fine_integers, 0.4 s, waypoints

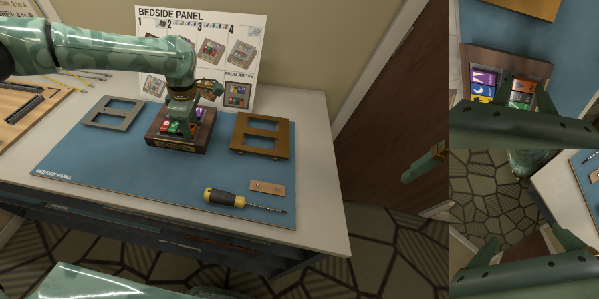R 377 -329 164, 0 1 -100, 40 92 1, 110. L 525 195 62, 0 0 -100, -100 -2 0, 47. Base. Head 12 52. Camera 157 15 473, 60 13 -79, 21 -98 0
37749,-32941,16382,-6336,-30765,-154,11000,52475,19456,6244,22372,-22035,23,4650,0,0,0,2078,9076

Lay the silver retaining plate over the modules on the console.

37783,-32906,16442,-6334,-30764,-153,11000,52512,19582,7766,22394,-22048,133,5894,1,-15,1,2075,9076
